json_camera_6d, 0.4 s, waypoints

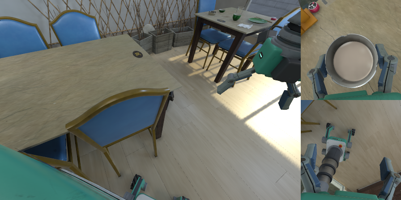R 244 -3 307, 0 66 75, 93 28 -24, 116. L -817 -122 585, -70 45 55, 5 -74 67, 92. Base. Camera 1239, 0 -66 -75
{"right": {"position": [0.244, -0.003, 0.307], "rotation": [0.367, -0.695, 0.619, 0.930, 0.275, -0.242], "gripper": 0.116}, "left": {"position": [-0.817, -0.122, 0.585], "rotation": [-0.712, -0.498, -0.494, 0.054, -0.741, 0.669], "gripper": 0.092}, "base": [0.000, 0.000, 0.000]}

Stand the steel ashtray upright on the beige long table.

{"right": {"position": [0.245, -0.003, 0.307], "rotation": [0.367, -0.695, 0.618, 0.930, 0.275, -0.242], "gripper": 0.116}, "left": {"position": [-0.877, -0.090, 0.636], "rotation": [-0.704, -0.519, -0.485, 0.089, -0.742, 0.665], "gripper": 0.083}, "base": [-0.001, 0.000, 0.000]}
